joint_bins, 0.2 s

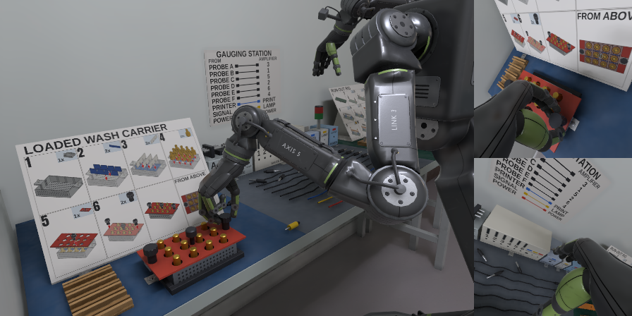R joints 111 11 -86 106 -105 95 -86, 424 51 363, 0 0 -100, 100 0 0, 96, tips 15 -12 123, 21 106 124, 4 106 125, -13 107 122, -28 104 102. L joints -31 17 60 126 23 -95 36, 145 554 75, -5 -17 -98, -26 -95 18, 22, tips 15 -28 124, 24 -65 126, 6 -65 125, -10 -40 65, -22 -40 58. Torso joints 471. Base. Camera -444 750 394, 89 -36 -29, -39 -92 -6

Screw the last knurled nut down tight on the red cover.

128 128 128 128 128 128 128 255 128 128 128 128 128 128 128 128 128 128 128 128 128 128 128 120 130 131 126 145 140 106 18 128 124 126 128 131 127 127 129 127 128 128 127 129 128 128 128 128 128 128
